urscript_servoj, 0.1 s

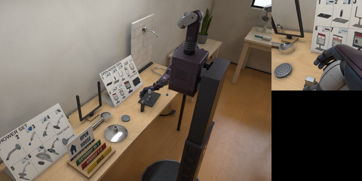R joints 54 58 -121 100 114 27 9, 380 -156 126, 3 67 -74, 100 -5 0, 48, tips 13 9 105, 18 69 105, 4 69 105, -10 68 102, -23 69 91. Torso joints 837. Base. Camera -250 1063 1161, 41 -71 -58, -86 -52 3
servoj([0.9422, 1.0088, -2.1179, 1.7434, 1.9831, 0.4779, 0.1625])
rq_move(104)
set_thumb([0.013, 0.009, 0.105])
set_index([0.018, 0.069, 0.105])
set_middle([0.004, 0.069, 0.105])
set_ring([-0.010, 0.068, 0.102])
set_little([-0.023, 0.069, 0.091])
set_torso([0.837])
set_base([0.000, 0.000, 0.0000])

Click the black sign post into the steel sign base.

servoj([0.9209, 0.9785, -2.1132, 1.7180, 1.9888, 0.4933, 0.1601])
rq_move(127)
set_thumb([0.013, 0.013, 0.105])
set_index([0.018, 0.065, 0.105])
set_middle([0.004, 0.066, 0.105])
set_ring([-0.010, 0.066, 0.102])
set_little([-0.023, 0.067, 0.092])
